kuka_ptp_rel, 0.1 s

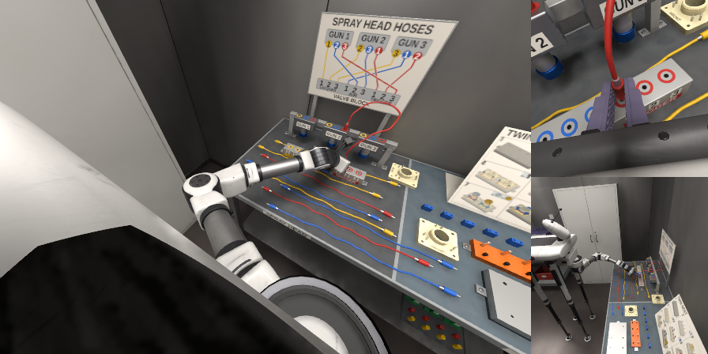R joints -72 80 95 110 131 35 -36, 867 59 94, 81 -29 -50, -33 -94 1, 13. Torso joints 665. Base. Camera 237 42 595, 56 36 -75, 53 -85 0

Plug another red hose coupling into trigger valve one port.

PTP_REL {A1 0.13, A2 0.00, A3 -0.05, A4 -0.11, A5 -0.02, A6 0.03, A7 0.00}
GRIP(0.2)
